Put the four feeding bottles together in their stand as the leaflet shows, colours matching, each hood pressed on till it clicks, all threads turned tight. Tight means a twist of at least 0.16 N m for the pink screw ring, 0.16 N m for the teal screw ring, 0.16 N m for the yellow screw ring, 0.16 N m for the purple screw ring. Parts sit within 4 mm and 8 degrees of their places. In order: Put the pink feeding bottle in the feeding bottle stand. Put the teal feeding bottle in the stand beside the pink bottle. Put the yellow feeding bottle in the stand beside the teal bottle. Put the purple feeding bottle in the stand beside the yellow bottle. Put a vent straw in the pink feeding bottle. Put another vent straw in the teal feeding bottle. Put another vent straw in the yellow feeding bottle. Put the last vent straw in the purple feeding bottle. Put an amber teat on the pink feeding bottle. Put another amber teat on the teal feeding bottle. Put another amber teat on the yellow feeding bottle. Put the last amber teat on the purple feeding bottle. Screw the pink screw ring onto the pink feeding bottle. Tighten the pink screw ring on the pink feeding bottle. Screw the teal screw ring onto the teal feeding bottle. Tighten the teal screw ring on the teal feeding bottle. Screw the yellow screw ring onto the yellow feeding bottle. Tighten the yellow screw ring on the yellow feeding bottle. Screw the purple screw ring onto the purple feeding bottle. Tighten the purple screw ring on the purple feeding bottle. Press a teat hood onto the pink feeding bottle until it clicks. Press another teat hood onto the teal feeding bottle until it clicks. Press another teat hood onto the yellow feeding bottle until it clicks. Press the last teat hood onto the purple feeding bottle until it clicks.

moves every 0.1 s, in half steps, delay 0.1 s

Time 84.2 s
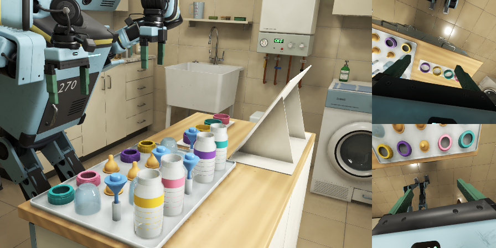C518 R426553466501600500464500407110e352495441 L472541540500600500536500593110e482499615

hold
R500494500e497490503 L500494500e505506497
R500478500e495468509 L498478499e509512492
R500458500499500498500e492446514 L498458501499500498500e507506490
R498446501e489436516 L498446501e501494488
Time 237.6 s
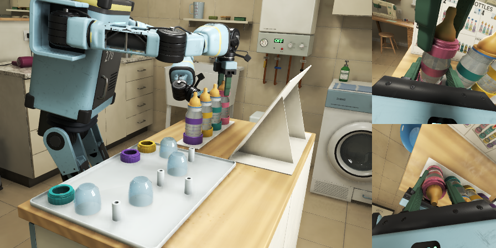C518 R540568578500600501506501400058e488522521 L543583575584517448448500415057e496534670

R497502497498610499500e499504502
R497502497498612501500
R496502499498612501500
R496502499498612501500e501506502
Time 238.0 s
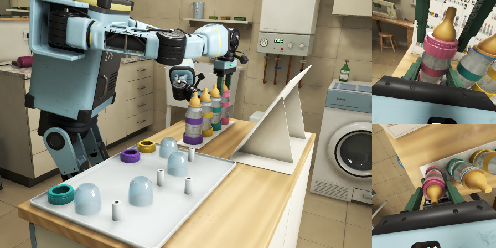C518 R540569578501600500430501428058e488523522 L543583576584517448447499415057e496534670

R496502501498612501500
R498502501500614500500
R498502499500590500500
R499500496499546502500
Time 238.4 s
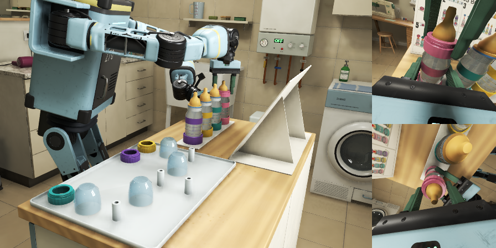C518 R540569578501600500400501499058e488525522 L543583576583517447447500415057e496534671

hold
hold
R499500502500502500514 L502500501500498500517
hold
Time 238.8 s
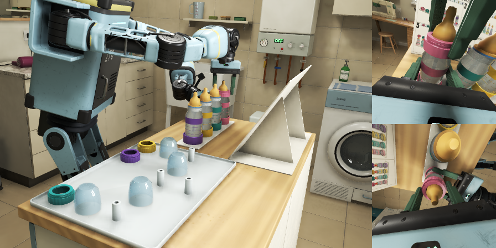C518 R540569578501600500400501502066e488525522 L543583576584517448447500415065e496534671

hold
hold
R500498500 L496500501
R500480500 L483498509
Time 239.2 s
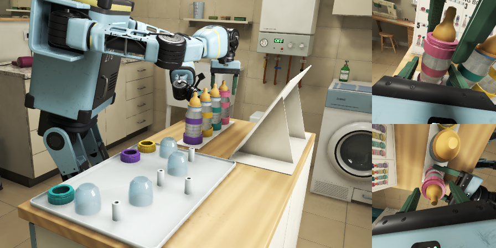C518 R540569578500600500400500502072e488525522 L543583576584517449448500415074e496534670

R499460498500498500500e502472499 L467494521
R491436487500494500500e503462484 L445488532
R480424469500490500500e502462463 L430486532
R464436444500484500500e497460426 L427490501
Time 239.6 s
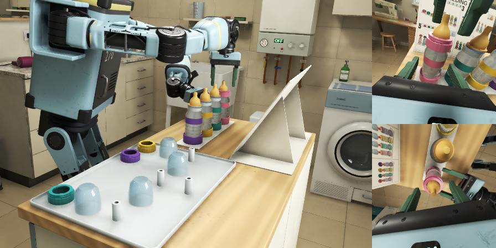C518 R538556575501600500400501498072e488519518 L532581582584518449448500415074e494533677

R452452423500476500503e488454399 L434492462
R443470410499472502500e478464389 L445496432
R440486407499472502500e469472391 L455500424
R437494409501472502500e461484393 L469500443
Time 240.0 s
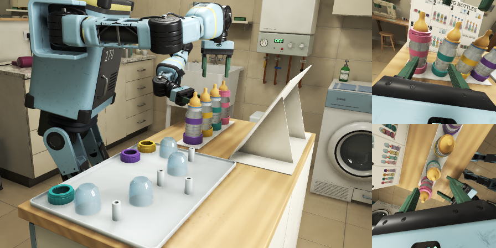C518 R526549557501600499402501479075e483511495 L520580570584518449448500415074e496539666

R437498409501470502500e453496399 L483498466
R439502409499470502500 L492500485
R439504409499470502500 L497500495
R437504409499470502500
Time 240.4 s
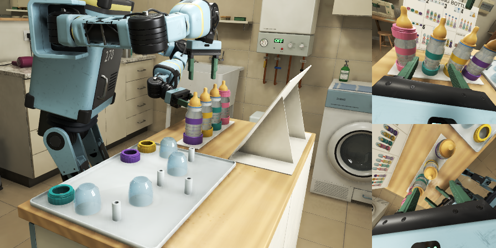C518 R513549537501600500409501458075e472511474 L517580566584518449448500415074e496541661

R438504407499472502500
R438504407499472502500
R438504407499470502500
R440502407499470502500
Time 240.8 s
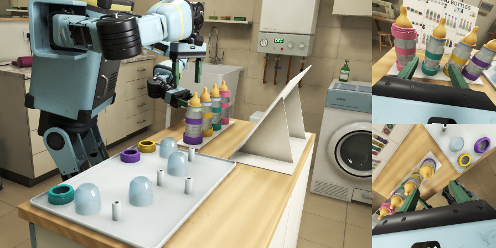C518 R499550518501600500420501439075e455513457 L517580566584518449448500415074e496540661

R440502407499472502500
R439504409499472502500
R437504409499470502500
R439502409499470502500
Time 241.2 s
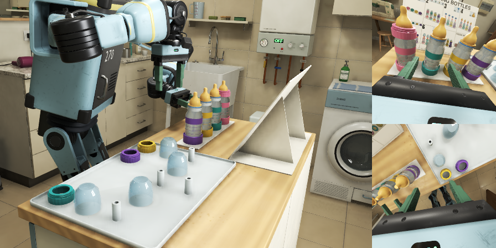C518 R486551498501600500436500423075e432513445 L517580566584518449448500415074e496540661

R439502409499472502500
R439502409500472500500
R438502407500472500500
R438502407499470502500
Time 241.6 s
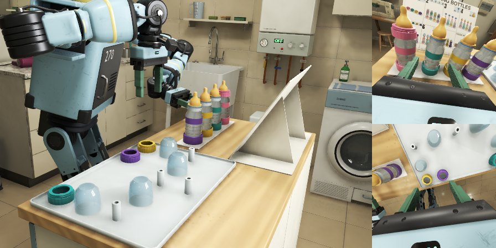C518 R472551478501600500453501412075e406511440 L517580566584518449448500415074e496540661

R438502407499470502500
R439502409500472500500
R439502409500472500500e407492519
R439502409498470501500e421498521
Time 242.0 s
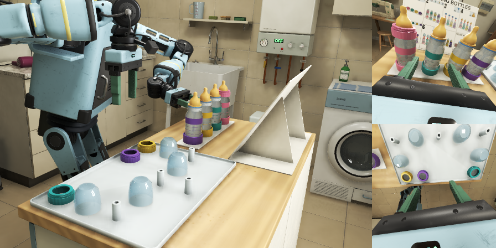C518 R459552458501600501473501404075e384508443 L517580566584518449448500415074e496541661

R437504409498470501500e429498523
R439510409499470502500e433496524
R439520409499472502500e445496524
R442534414499472502500e454498522
